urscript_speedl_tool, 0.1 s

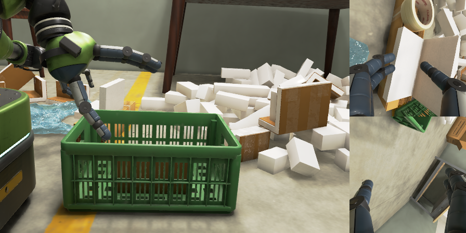R -74 118 545, 82 57 1, 48 -71 51, 126, tips 0 -75 146, 12 74 147, -12 75 147. L -332 238 1211, 56 75 35, 80 -60 0, 45, tips 0 32 145, 12 -31 147, -12 -31 146. Camera 419, 1 26 96, 100 -5 0

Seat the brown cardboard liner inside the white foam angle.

speedl(in_tool([0.000, 0.000, 0.000, 0.00, 0.00, 0.00]), a=5) # right
rq_move(0) # right
set_thumb([0.000, 0.000, 0.000]) # right
set_index([0.000, 0.000, 0.000]) # right
set_middle([0.000, 0.000, 0.000]) # right
speedl(in_tool([-0.026, 0.034, -0.032, -0.03, -0.02, 0.15]), a=5) # left
rq_move(162) # left
set_thumb([0.000, 0.000, 0.000]) # left
set_index([0.000, 0.000, 0.000]) # left
set_middle([0.000, 0.000, 0.000]) # left
